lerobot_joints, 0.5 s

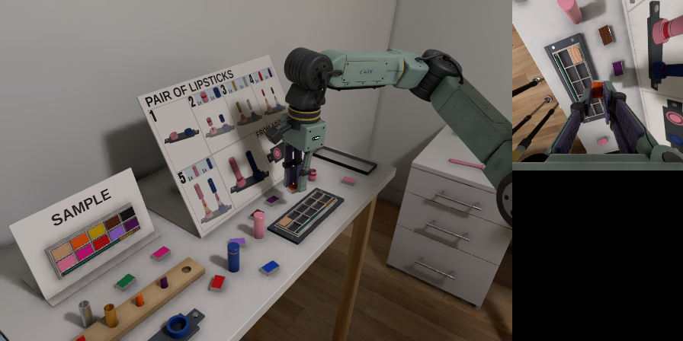R joints 40 108 -76 109 -69 97 1, 649 135 73, 0 0 -100, 95 -32 0, 19. Torso joints 575. Base. Camera 273 775 529, 52 -68 -51, -78 -62 2
{"j1.pos": 40.2, "j2.pos": 107.6, "j3.pos": -75.7, "j4.pos": 108.7, "j5.pos": -68.7, "j6.pos": 97.1, "j7.pos": 1.0, "grip.pos": 16, "t1.pos": 574.5, "forward.pos": 0.0, "left.pos": 0.0, "turn_left.pos": 0.0}

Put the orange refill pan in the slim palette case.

{"j1.pos": 36.3, "j2.pos": 104.9, "j3.pos": -76.7, "j4.pos": 112.0, "j5.pos": -71.4, "j6.pos": 96.2, "j7.pos": -10.7, "grip.pos": 13, "t1.pos": 574.5, "forward.pos": 0.0, "left.pos": -0.1, "turn_left.pos": 0.0}
